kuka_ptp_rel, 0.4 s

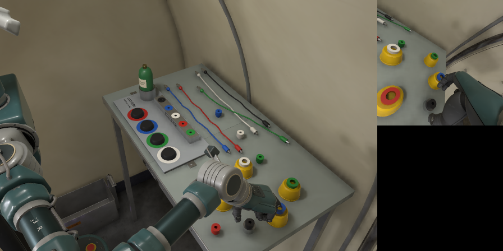R joints 98 80 -95 102 -109 61 -144, 551 -402 67, 1 1 -100, 99 -16 1, 62, tips 15 8 125, 24 85 125, 7 86 126, -10 40 66, -22 39 60. Torso joints 624. Base. Camera 202 -756 794, 32 67 -67, 90 -43 0

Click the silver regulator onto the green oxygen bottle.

PTP_REL {A1 -0.41, A2 0.25, A3 -0.16, A4 0.43, A5 -0.40, A6 -0.44, A7 0.41}
GRIP(60.6)
SET_thumb({thumb_x 0.0, thumb_y 2.3, thumb_z 0.0})
SET_index({index_x 0.0, index_y -1.9, index_z -0.2})
SET_middle({middle_x 0.0, middle_y -2.9, middle_z 0.0})
